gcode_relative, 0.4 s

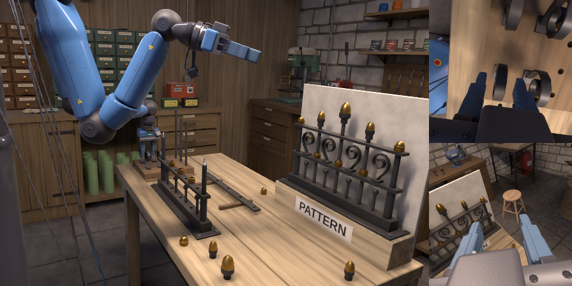R 491 -496 576, 79 -54 -29, -56 -83 0, 54. L 461 313 114, 0 17 -98, 100 0 0, 40. Base. Camera 28 -1181 573, 45 85 -25, 89 -46 3

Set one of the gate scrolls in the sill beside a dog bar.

T2 G91 G1 X-0.4 Y0.3 Z-1.9 A0.0 B0.0 C0.0 S0.0
